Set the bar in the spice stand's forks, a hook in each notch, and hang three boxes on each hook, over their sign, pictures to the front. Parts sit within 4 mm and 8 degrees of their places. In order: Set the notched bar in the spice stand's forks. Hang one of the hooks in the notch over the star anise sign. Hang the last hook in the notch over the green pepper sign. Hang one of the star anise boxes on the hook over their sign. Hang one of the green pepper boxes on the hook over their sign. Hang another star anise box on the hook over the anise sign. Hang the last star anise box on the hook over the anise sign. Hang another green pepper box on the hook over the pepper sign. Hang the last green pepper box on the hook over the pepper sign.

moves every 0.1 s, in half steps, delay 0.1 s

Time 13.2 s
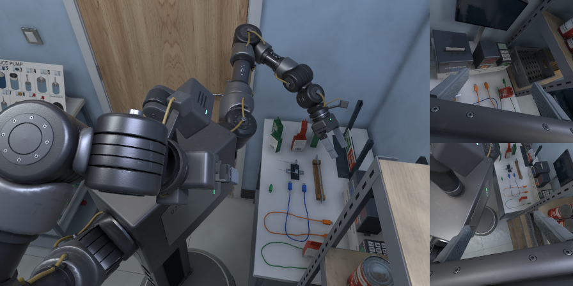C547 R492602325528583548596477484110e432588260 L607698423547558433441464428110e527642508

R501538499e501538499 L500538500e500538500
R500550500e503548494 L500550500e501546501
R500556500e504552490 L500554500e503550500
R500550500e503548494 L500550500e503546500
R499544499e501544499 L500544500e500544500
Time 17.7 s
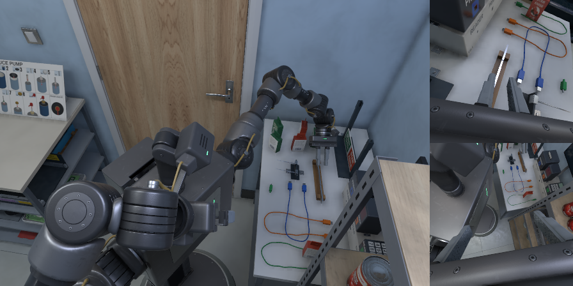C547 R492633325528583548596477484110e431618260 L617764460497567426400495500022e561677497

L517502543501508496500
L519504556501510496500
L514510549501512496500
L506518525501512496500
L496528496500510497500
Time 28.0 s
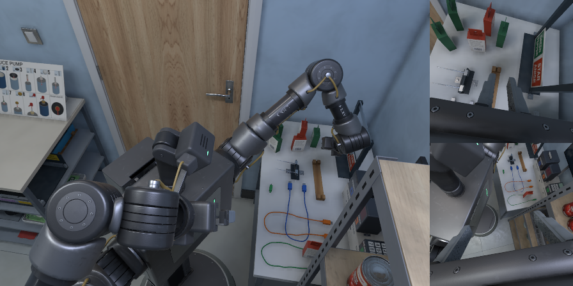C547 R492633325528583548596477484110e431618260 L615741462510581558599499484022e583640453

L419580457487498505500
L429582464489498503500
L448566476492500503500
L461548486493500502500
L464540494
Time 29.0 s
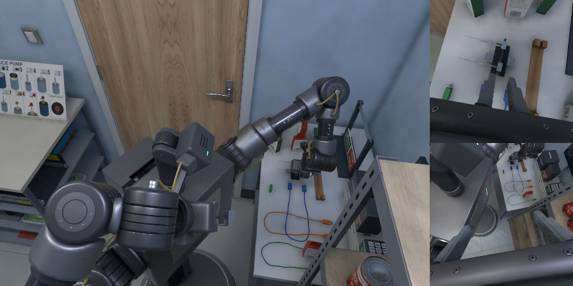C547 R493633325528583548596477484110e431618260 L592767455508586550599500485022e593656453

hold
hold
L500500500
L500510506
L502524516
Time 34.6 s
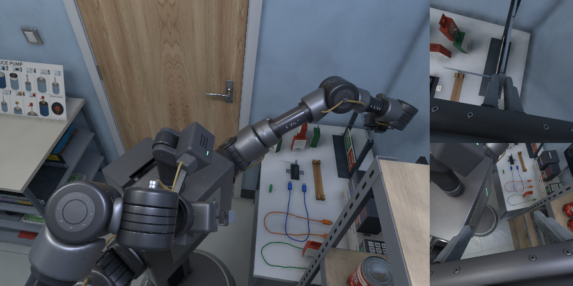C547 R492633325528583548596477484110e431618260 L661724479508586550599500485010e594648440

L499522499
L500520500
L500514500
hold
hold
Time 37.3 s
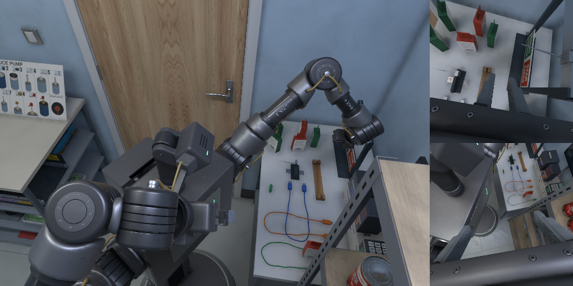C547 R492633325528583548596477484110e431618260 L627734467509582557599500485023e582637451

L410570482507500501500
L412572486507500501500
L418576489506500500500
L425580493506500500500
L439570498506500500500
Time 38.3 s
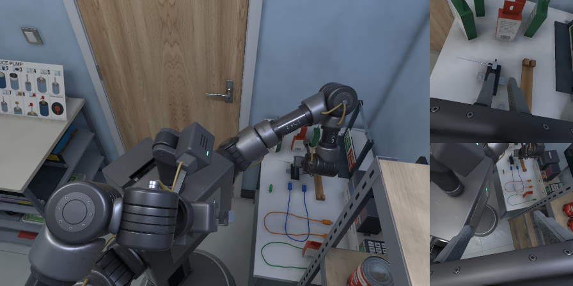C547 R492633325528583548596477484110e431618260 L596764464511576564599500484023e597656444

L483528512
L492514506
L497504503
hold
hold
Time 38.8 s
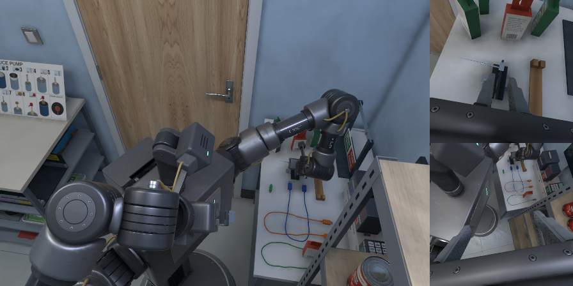C547 R492633325528583548596477484110e431618260 L593769466511575565599500484023e600663443

L503512511
L505526524500498500500
L505540535
L505544538
L504536534
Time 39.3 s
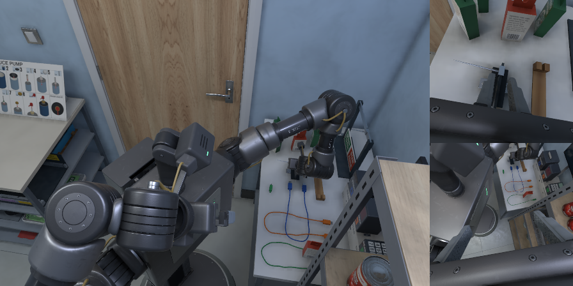C547 R492633325528583548596477484110e431618260 L594775471510575565599500485023e600667447

L504524523
L502512510
hold
hold
L499498499500500500492
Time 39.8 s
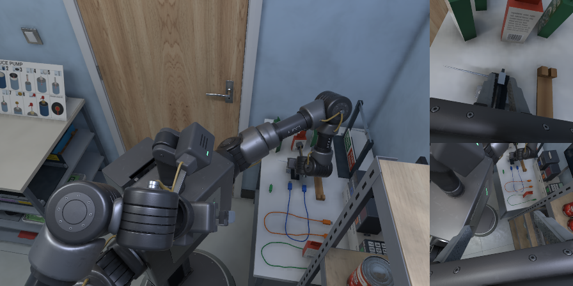C547 R492633325528583548596477484110e431618260 L594779475510575565599500485023e600672452

hold
hold
L500500500500500500494
hold
L500500500500500500496
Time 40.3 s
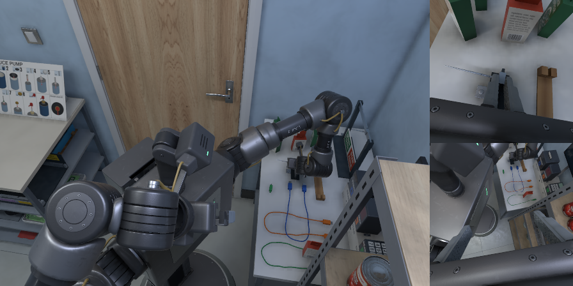C547 R492633325528583548596477484110e431618260 L594779475510575565599500485011e600672452

hold
L500500500500500500496
L500496500
L500484500
L500468500
L504450504
L510434510e468432519
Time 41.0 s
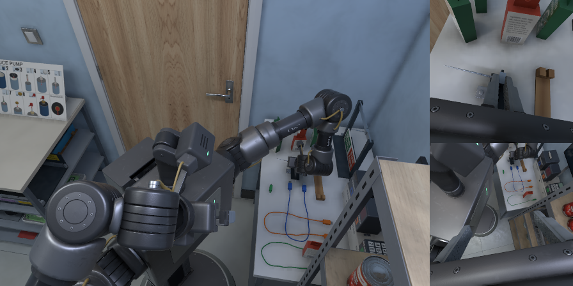C547 R493633325528583548596477484110e431618260 L594775475510576565599500485010e597666453

L523418519e454414523
L533406529500500500500e439404527
L545402534
L555406535
L566412537
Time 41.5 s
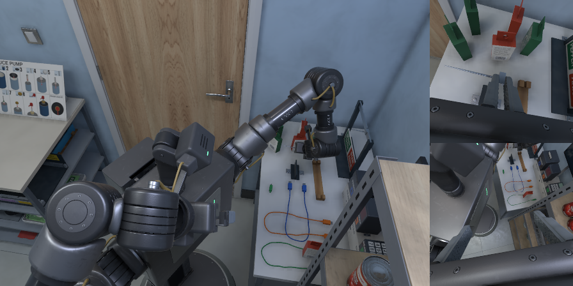C547 R492633325528583548596477484110e431618260 L601756480510576564599500485010e586648459

L573420539
L583426540
L588434538
L590440538
L595444539
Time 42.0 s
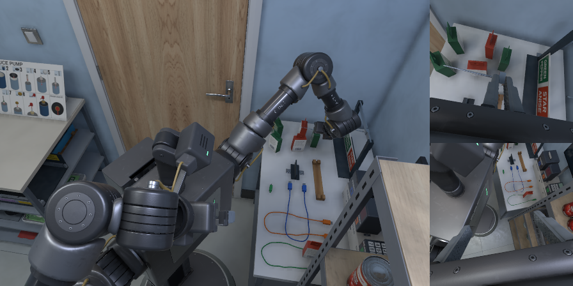C547 R492633325528583548596477484110e431618260 L619737490509576564599500485010e576638461

L598450539
L599456538e536518465
L603462536
L605466538
L603474536
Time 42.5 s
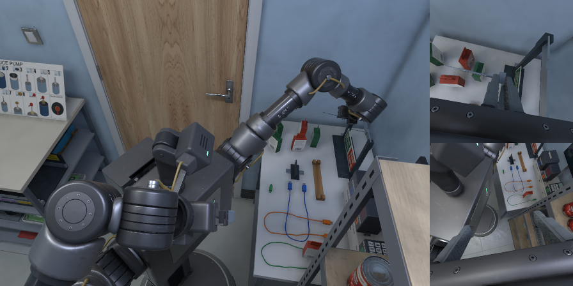C547 R492633325528583548596477484110e431618260 L646724501509576564599501485010e586644452

L596484535
L577496526
L553504519
L527506509
hold
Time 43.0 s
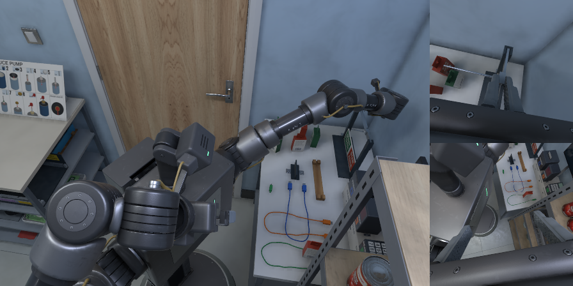C547 R493633325528583548596477484110e431618260 L664721507510576564599500485010e597657444

hold
hold
hold
L497506500
L496510502
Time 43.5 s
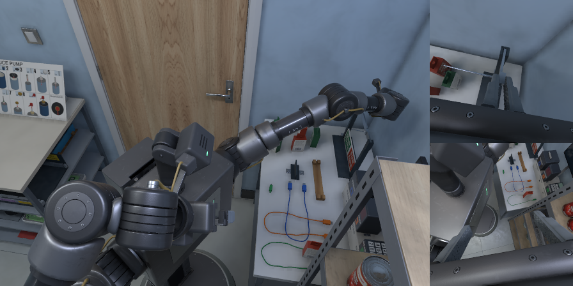C547 R492633325528583548596477484110e431618260 L665721508510576565599500484010e598659444

L496514502
L499514501
L500518500
L500520500
L499522499
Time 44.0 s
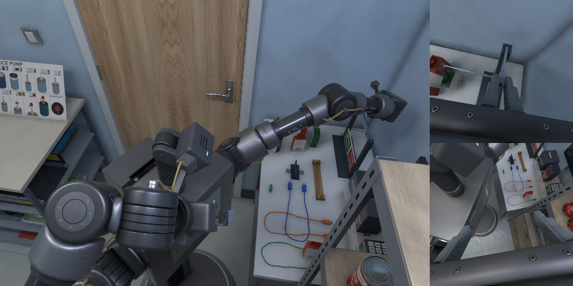C547 R492633325528583548596477484110e431618260 L665725508510576565599500485010e598660445

L499520499
L499512499
hold
hold
L499500501500500500513
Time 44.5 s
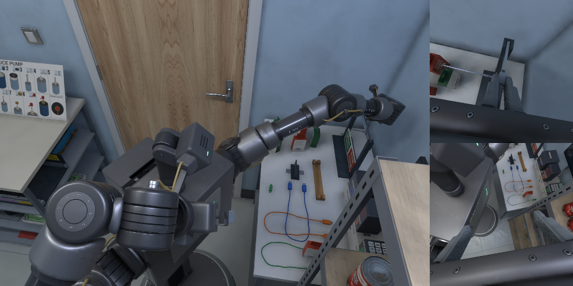C547 R492633325528583548596477484110e431618260 L665728508510576565599500484010e599661445

hold
hold
L500500500
L498490496
L494470489500502500500
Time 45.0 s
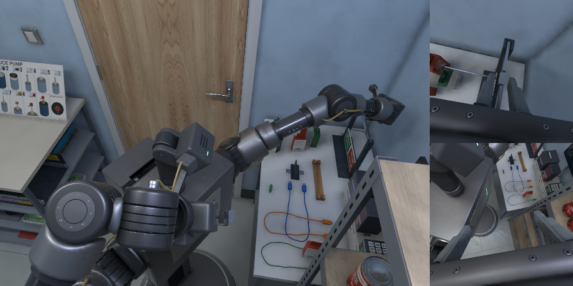C547 R492633325528583548596477484110e431618260 L665729508510576565599500484023e599661445

L488458486497506500540
L481458488496510502540
L477468492494512500540
L474476498494514500540
L469480501492518503534
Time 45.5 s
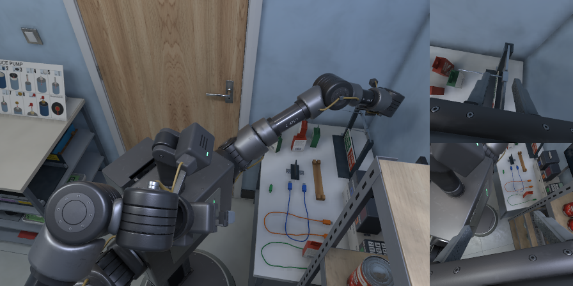C547 R492633325528583548596477484110e431618260 L661720505514577562597500478047e593652448

L456482506489526506500
L448484509486532506500
L442492515486536506500
L444502516486536506500
L448512517486536509500
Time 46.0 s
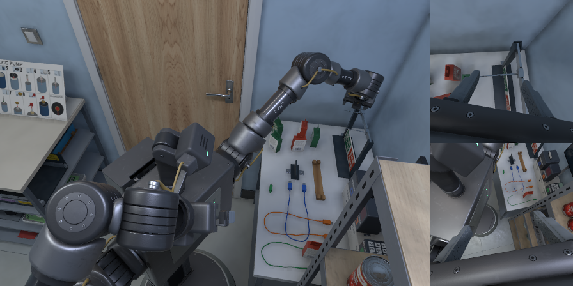C547 R492633325528583548596477484110e431618260 L650717508525584549589500454074e576640463

L455516518486536509500
L460520520488536510500
L458522518488536510500
L458524518489536512500
L460526520489536512500
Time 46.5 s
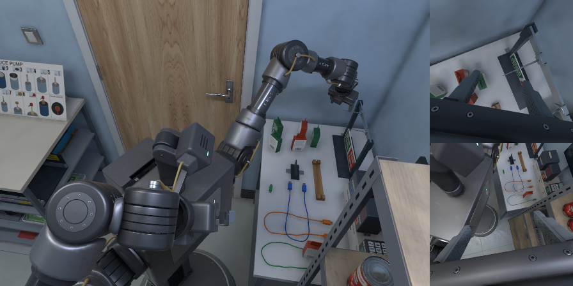C547 R493633325528583548596477484110e431618260 L639722512530590530570500429074e560638477

L462528520489536512500
L464530521491536513500
L464532521492536514500
L464534521493536516500
L465534520493536516500
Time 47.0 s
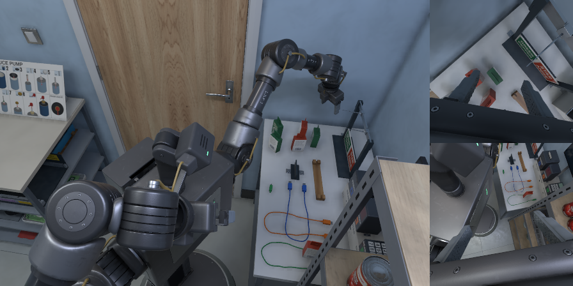C547 R492633325528583548596477484110e431618260 L629729517527595513544500410074e554641484

L465536520495536514500
L467538521495536514500
L465542522496536516500
L467544524498536517500
L468546522499534516500
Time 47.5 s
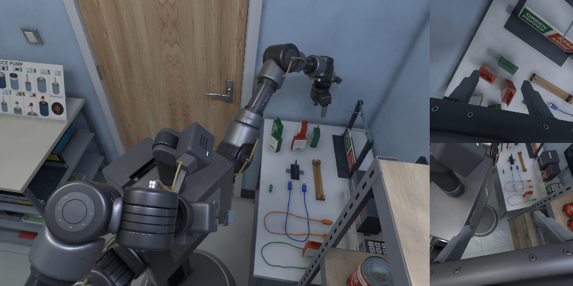C547 R492633325528583548596477484110e431618260 L620740523514599501511500401074e558647486

L471544519500530514500
L476538516500526511500
L485530510500518508500
L488528510502516507500
L485538510502518507500
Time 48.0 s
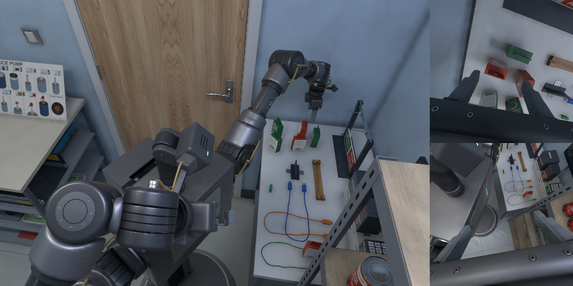C547 R492633325528583548596477484110e431618260 L615748526506600499492500400074e562651486

L485542510502520507500
L490538507502518507500
L495526506500512506500
hold
hold
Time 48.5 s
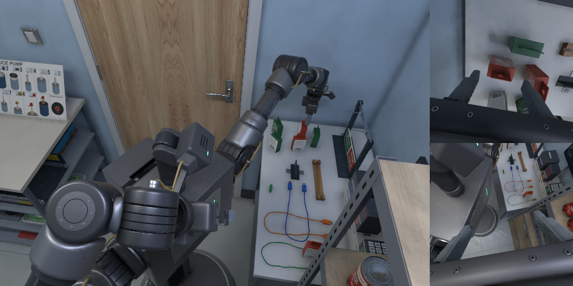C547 R493633325528583548596477484110e431618260 L612757528500600499478499402074e566657486

L499498499
hold
hold
hold
L500522500503500500500
L500546500
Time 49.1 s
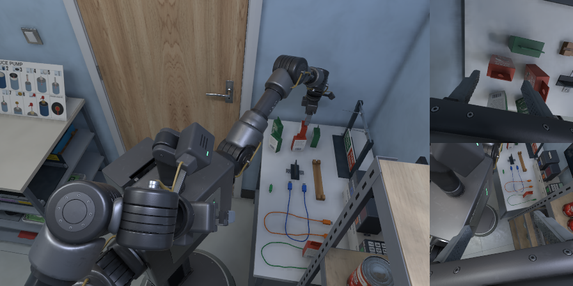C547 R492633325528583548596477484110e431618260 L612757528500600499478499402074e566657486

L499570499
L500576500
L500566500
L501544501500500500497
L500518500
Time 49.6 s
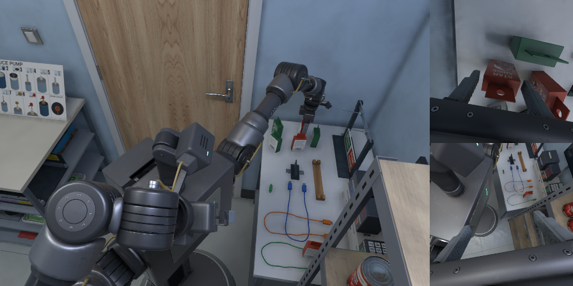C547 R493633325528583548596477484110e431618260 L612772528500600500478500402074e569667489

hold
L499498499500500500497
L500498500
L500500500500500500497
hold
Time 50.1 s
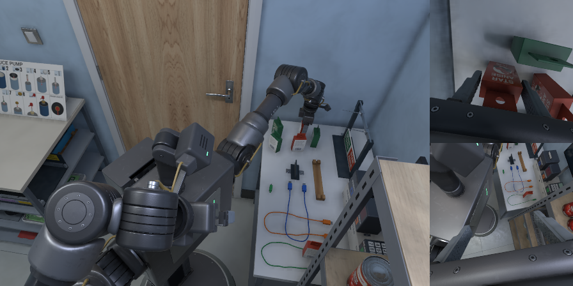C547 R492633325528583548596477484110e431618260 L612774528500600500478500402068e570669489

L500500500500500500497
hold
L500498500500500500497
hold
L500500500500500500497
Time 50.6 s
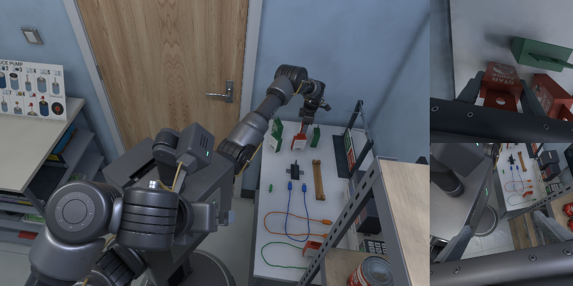C547 R492633325528583548596477484110e431618260 L612774528500600500478500402059e570669489

hold
L500500500500500500497
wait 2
L500498500
L499484499500498500500
L499466499500492500500
L499452499501478499500
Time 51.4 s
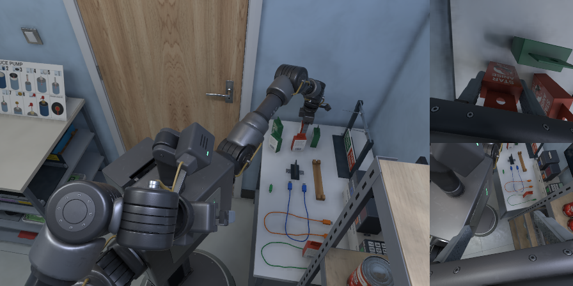C547 R493633325528583548596477484110e431618260 L612774528500600500478500402057e570668489

L498450496500464500500
L498446493500454500500
L497446492500448500500
L498446490500444500500
L498448487500442500500
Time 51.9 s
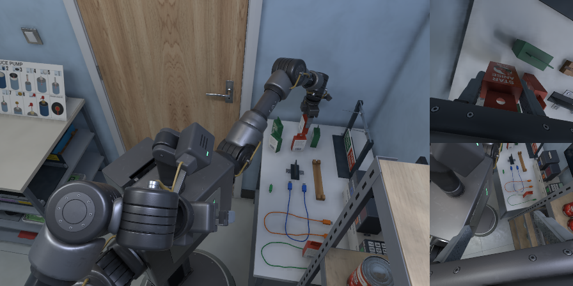C547 R492633325528583548596477484110e431618260 L612761527500600500509500400057e566660488

L498452484499442501500
L497456480499442501500
L497460480500444500500
L496462477500444500500
L496466475500444500500
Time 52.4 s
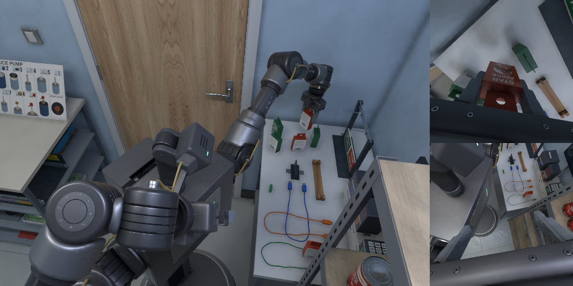C547 R492633325528583548596477484110e431618260 L611750523500600500556500417057e561653488

L498468473500444500500
L499472469500444500500
L499474466499442501500
L500478465499444501500
L500480465500444500500
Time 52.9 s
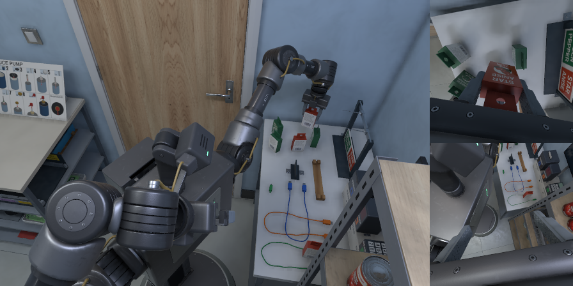C547 R492633325528583548596477484110e431618260 L611742516500600500589500454057e556649488

L502484463500442500500
L502486463500442500500
L503490462500444500500
L506492462500444500500
L509494462499444501500
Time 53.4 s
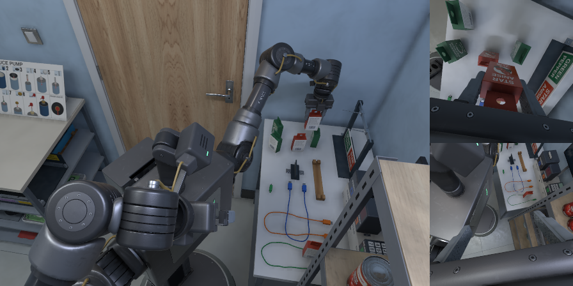C547 R492633325528583548596477484110e431618260 L611738507500600500600500501057e553649490

L510496460499442501500
L513498460500442500500
L514500459500442500500
L517502461500442500500e517502494
L521502463500442500500e522500488
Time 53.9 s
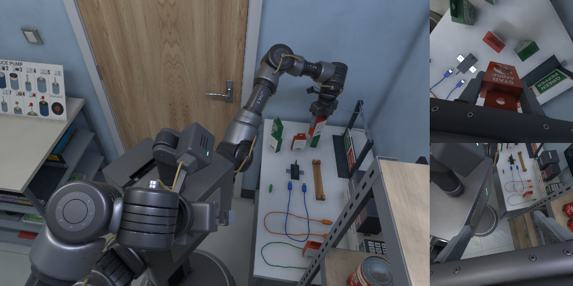C547 R492633325528583548596477484110e431618260 L615737496500600500585500553057e555652491

L526504464500444500500e526500486
L529504464500446500500e529502483
L526504472500456500500e526500484
L522502479499466499500
L522502485499470499500
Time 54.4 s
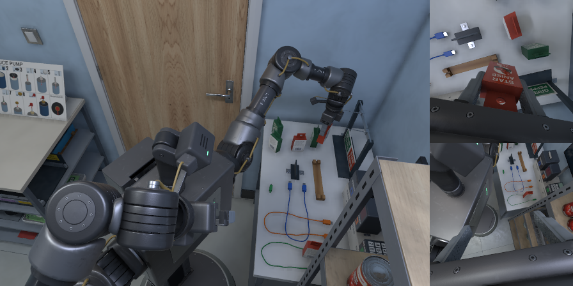C547 R493633325528583548596477484110e431618260 L621738489500600500557500582057e561652487

L525502485500468500500
L535502483500462500500e536504476
L546502480500456500500e544502467
L543502483500460500500
L531502488500472500500
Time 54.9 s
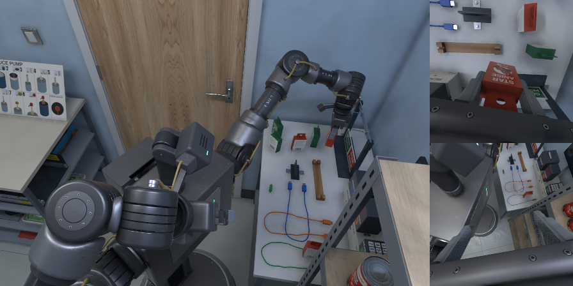C547 R492633326528583548596477484110e431618260 L629739485500600500528500596057e568653483

L515500495500486500500
hold
hold
hold
hold
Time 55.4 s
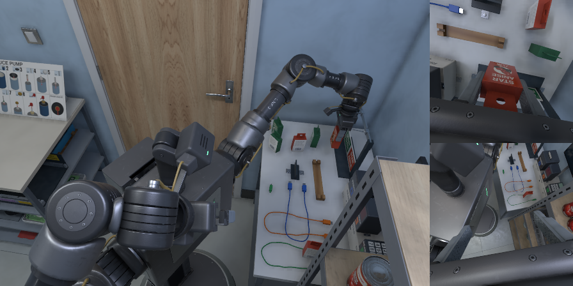C547 R492633325528583548596477484110e431618260 L633739483500600500516500599057e572655481

L513500498500498497500
L524500498
L535504495
L545504493
L555506491
